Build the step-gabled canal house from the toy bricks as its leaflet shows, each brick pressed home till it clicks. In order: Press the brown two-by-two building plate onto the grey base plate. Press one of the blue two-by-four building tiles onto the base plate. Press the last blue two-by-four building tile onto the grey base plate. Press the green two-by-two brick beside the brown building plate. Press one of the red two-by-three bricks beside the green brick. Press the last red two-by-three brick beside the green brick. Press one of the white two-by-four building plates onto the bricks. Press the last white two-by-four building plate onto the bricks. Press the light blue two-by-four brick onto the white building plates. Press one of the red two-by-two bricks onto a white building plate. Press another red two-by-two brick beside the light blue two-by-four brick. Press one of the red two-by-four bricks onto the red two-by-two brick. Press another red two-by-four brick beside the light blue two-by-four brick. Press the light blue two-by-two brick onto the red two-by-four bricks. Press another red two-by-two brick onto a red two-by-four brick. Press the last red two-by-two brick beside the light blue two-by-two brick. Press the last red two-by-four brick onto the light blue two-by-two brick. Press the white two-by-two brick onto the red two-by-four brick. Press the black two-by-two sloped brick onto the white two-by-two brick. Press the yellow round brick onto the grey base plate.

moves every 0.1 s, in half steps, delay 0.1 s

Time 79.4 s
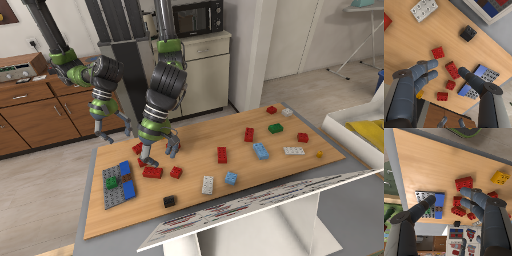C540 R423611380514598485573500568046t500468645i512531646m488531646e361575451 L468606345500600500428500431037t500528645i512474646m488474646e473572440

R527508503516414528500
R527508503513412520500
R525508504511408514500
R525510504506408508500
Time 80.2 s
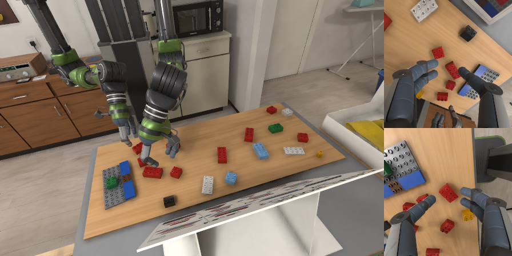C540 R432615381498600502473497596046t500468645i512531646m488531646e362575450 L468606345500600500428500431037t500528645i512474646m488474646e473572440

R517522502500436497500
R511520502499456498500
hold
hold
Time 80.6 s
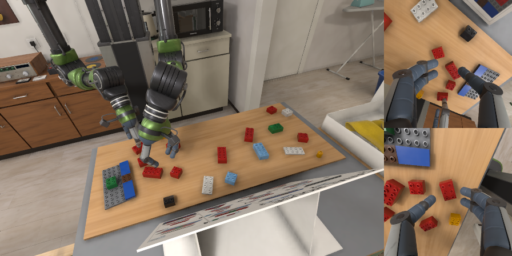C540 R436619381498600502441497580046t500468645i512531646m488531646e361575450 L468606345500600500428500431037t500528645i512474646m488474646e473572440

hold
hold
hold
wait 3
R498520504
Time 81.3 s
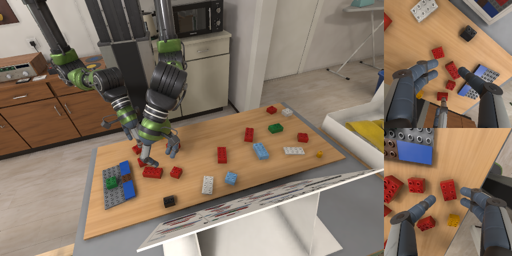C540 R436619381498600501440498580046t500468645i512531646m488531646e361575451 L468606345500600500428500431037t500528645i512474646m488474646e473572440

R498538507
R498548507
R499542506t500504500i500496500m500496500
R500528503t500511500i500488500m500488500
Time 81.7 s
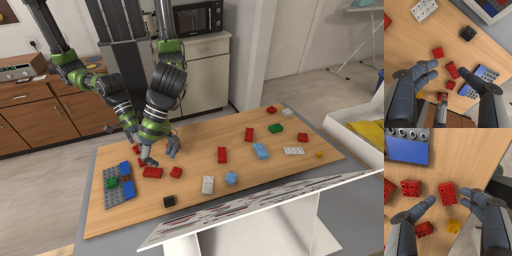C540 R435626382498600502440498580045t500469645i512531646m488531646e360575451 L468606345500600500428500431037t500528645i512474646m488474646e473572440

Rt500511500
Rt500502500i500498500m500498500
Rt500512496i500492497m500491497
Rt500523490i500484494m500482493
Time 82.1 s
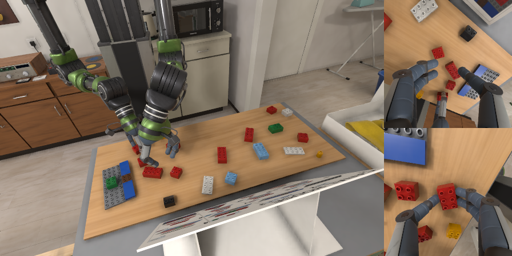C540 R435628382498600501440498580029t500476645i512522646m488523646e360575451 L468606345500600500428500431037t500528645i512474646m488474646e473572440

Rt500529486i500478491m500476491
Rm500476491
Ri500477491m500475490
Rt500526488
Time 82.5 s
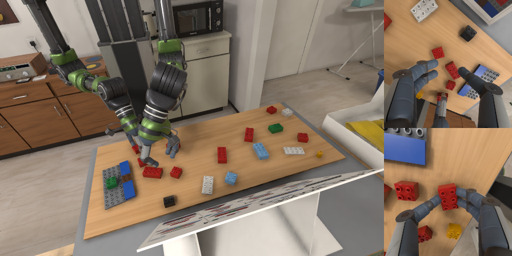C540 R435628382498600501440498580025t500480643i512521646m488523646e360575451 L468606345500600500428500431037t500528645i512474646m488474646e473572440

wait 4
R498496501500502500500
R495484496500510500500
R492472489500522500500
R483466478499544498500
R475468466500566497500
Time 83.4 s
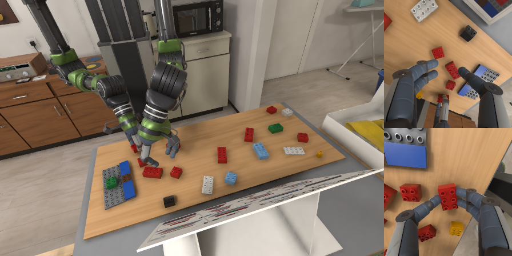C540 R434624380499600502450498586025t500480643i512521646m488523646e361575451 L468606345500600500428500431037t500528645i512474646m488474646e473572440

R469472458500582497500
R467476452500590500500
R467480449500594500500
R466482451500596500500
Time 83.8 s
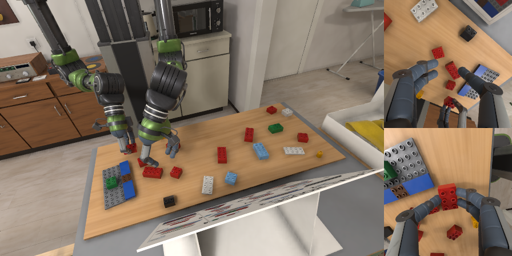C540 R429620372501600503499498600025t500480643i512521646m488523646e365575447 L468606345500600500428500431037t500528645i512474646m488474646e473572440

R465484449502598499500
R465486449502596499500
R465490449503596500500
R466492451503596500500
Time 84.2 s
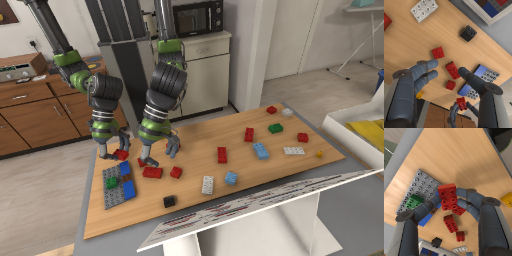C540 R424618364504600503549496587025t500480643i512521646m488523646e370574441 L468606345500600500428500431037t500528645i512474646m488474646e473572440

R467494452503592500500
R468496454503584500500
R474504465503566500500
R482508476503548500500
